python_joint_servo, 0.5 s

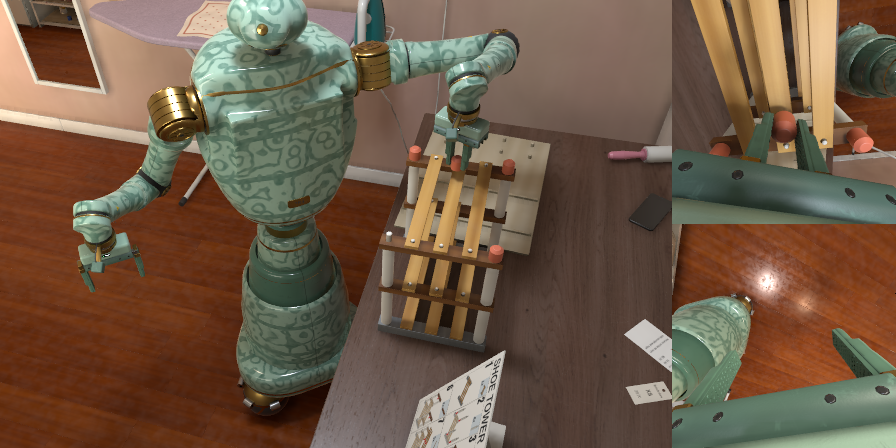R joints -24 11 56 133 140 165 73, 139 -479 120, 0 0 -100, 0 -100 0, 110. L joints 108 75 -83 128 150 -129 41, 348 327 369, 0 1 -100, -86 -51 -1, 26. Torso joints 354. Base. Camera 1327 -349 1305, -67 26 -70, 38 92 -3
right.servo_j([-0.414, 0.192, 0.971, 2.319, 2.441, 2.876, 1.276])
right.gripper.move(0.110)
left.servo_j([1.882, 1.318, -1.448, 2.240, 2.615, -2.249, 0.724])
left.gripper.move(0.026)
torso.move(0.354)
base.move(0.000, 0.000, 0.000)

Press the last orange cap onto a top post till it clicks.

right.servo_j([-0.414, 0.192, 0.973, 2.318, 2.442, 2.876, 1.275])
left.servo_j([1.878, 0.803, -1.484, 2.001, 2.520, -2.126, 0.918])
left.gripper.move(0.017)
